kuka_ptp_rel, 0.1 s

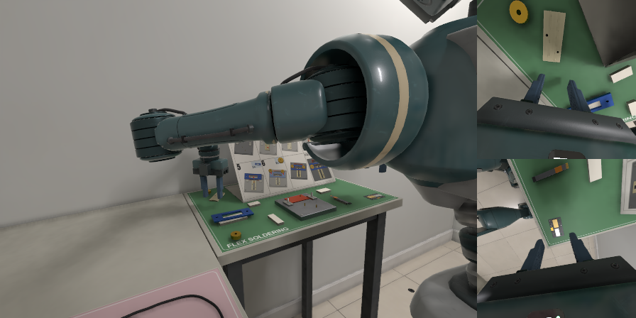R joints 113 44 -114 126 -81 74 -17, 354 -152 957, 0 0 -100, 100 8 1, 50. L joints 77 60 -82 88 84 -87 -9, 489 369 891, -1 1 -100, -60 -80 0, 45. Torso joints 383. Base. Camera -232 440 1161, 95 -22 -21, -24 -97 -6

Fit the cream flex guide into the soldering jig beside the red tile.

R: PTP_REL {A1 -0.04, A2 -0.03, A3 -0.03, A4 0.00, A5 -0.05, A6 -0.03, A7 0.03}
L: PTP_REL {A1 0.35, A2 -3.74, A3 0.23, A4 -5.21, A5 -0.10, A6 -0.34, A7 0.27}
